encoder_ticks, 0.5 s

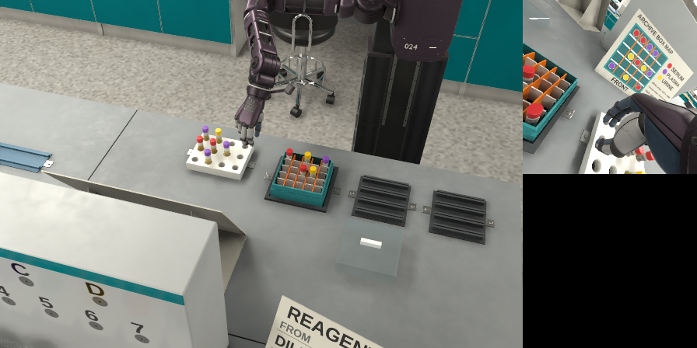R joints 53 95 -67 110 59 -50 52, 421 -459 97, 0 0 -100, 92 -38 0, 27, tips 13 20 105, 20 59 105, 5 60 105, -9 34 55, -18 33 50. Torso joints 667. Base. Camera 1581 -300 1158, -69 -8 -72, -11 99 -1
2656,3131,1287,3300,2720,1481,2640,27,13,20,105,20,59,105,5,60,105,-9,34,55,-18,33,50,667,0,0,2048

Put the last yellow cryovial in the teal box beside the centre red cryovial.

2674,3215,1183,3162,2826,1615,2532,27,13,20,105,20,60,105,5,60,105,-9,34,55,-18,33,50,667,0,0,2048
